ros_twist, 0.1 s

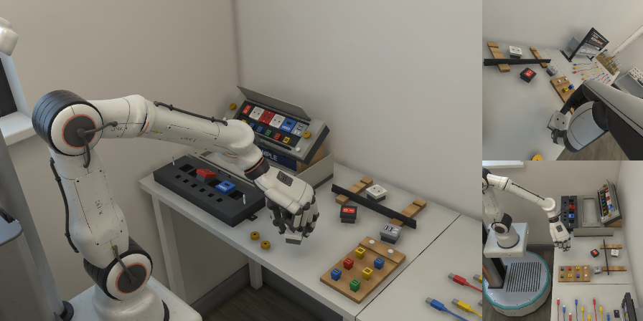R 483 -136 79, 0 0 -100, 46 -89 0, 21, tips 21 37 177, 22 97 178, 9 61 94, -14 58 84, -30 57 76. Base. Camera -303 -835 929, 57 64 -52, 71 -70 -8

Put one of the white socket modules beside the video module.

twist: {linear: {x: 0.035, y: 0.260, z: 0.080}, angular: {x: -0.03, y: 0.03, z: 0.78}}
gripper: {position: 0.006}
thumb: {thumb_x: 0.000, thumb_y: 0.000, thumb_z: 0.000}
index: {index_x: 0.000, index_y: 0.000, index_z: 0.000}
middle: {middle_x: 0.000, middle_y: 0.000, middle_z: 0.000}
ring: {ring_x: 0.000, ring_y: 0.000, ring_z: 0.000}
little: {little_x: -0.003, little_y: 0.005, little_z: -0.010}
cmd_vel: {linear: {x: 0.000, y: 0.000}, angular: {z: 0.00}}
